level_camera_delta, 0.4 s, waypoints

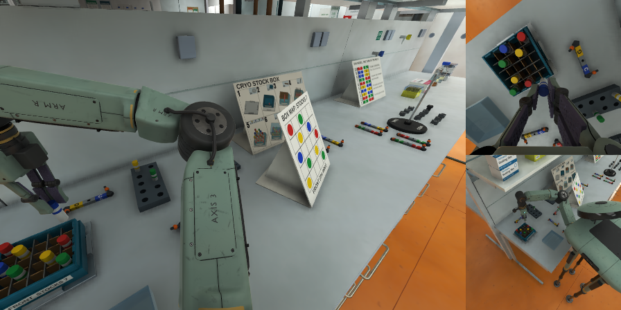R -395 308 265, 1 100 1, -9 -1 100, 16. Base. Camera 453, 0 57 82, 100 0 0

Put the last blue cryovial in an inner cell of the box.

R485528466500498501495 B500500500
